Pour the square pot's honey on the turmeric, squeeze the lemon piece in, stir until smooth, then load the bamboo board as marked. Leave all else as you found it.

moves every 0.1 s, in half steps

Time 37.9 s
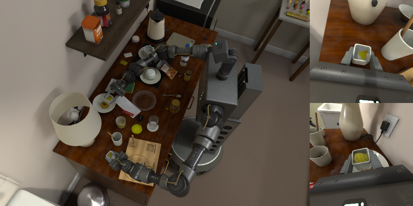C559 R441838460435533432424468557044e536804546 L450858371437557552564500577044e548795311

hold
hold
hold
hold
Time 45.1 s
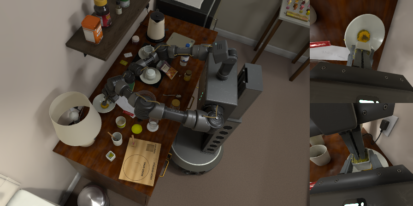C559 R441839461435534432424468557044e536804546 L443838463477595522425468558003e504764406

L500504503
hold
hold
hold
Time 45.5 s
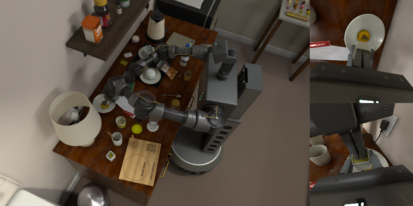C559 R441839461435534432424468557044e536804546 L443838463477595523425468558004e504764405

hold
hold
hold
hold
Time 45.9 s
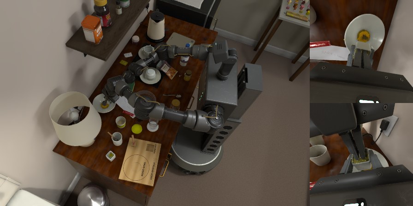C559 R441839461435534432424468557044e536804546 L443838463477595523425468558004e504764405

hold
hold
hold
hold
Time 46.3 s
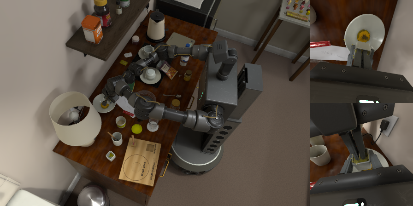C559 R441839461435534432424468557044e536804546 L443838463477595523425468558004e504764405

hold
L498502501500500500505
L501500502
L501496502
